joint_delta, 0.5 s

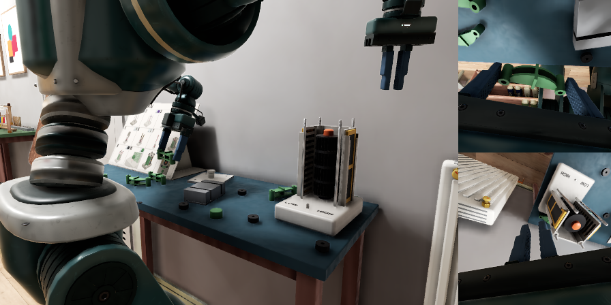R joints 124 59 -117 100 -72 85 -5, 467 -307 316, 8 7 -99, -66 75 0, 14. L joints 90 56 -113 127 -83 82 63, 262 218 127, -37 4 -93, -10 -99 0, 99. Torso joints 398. Base. Camera -184 -521 285, 67 72 -18, 73 -68 0

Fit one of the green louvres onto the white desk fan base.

R483541506414463582057500 L572217559424566607262498 T498 B500500500
